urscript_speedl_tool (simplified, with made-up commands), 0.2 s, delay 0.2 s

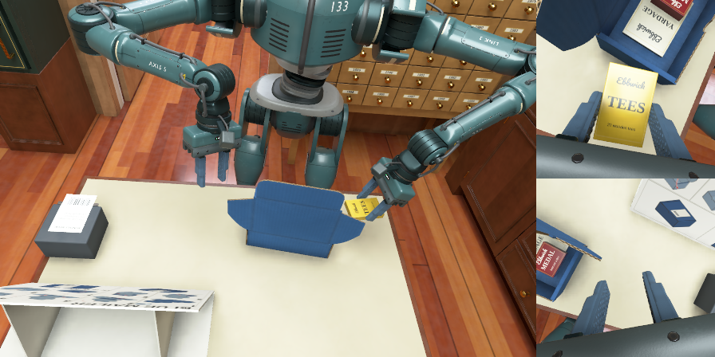R -76 567 511, -3 96 -27, -81 -18 -56, 40. L 303 673 538, -36 93 -6, -17 0 98, 54. Base. Camera 809, 6 74 67, 100 -8 0

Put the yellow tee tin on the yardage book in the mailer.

right: speedl(in_tool([0.000, 0.000, 0.000, 0.00, 0.00, 0.00]), a=5)
right: rq_move(163)
left: speedl(in_tool([0.179, 0.017, 0.115, -0.17, -0.01, 0.43]), a=5)
left: rq_move(142)
set_base([0.000, 0.000, 0.00])
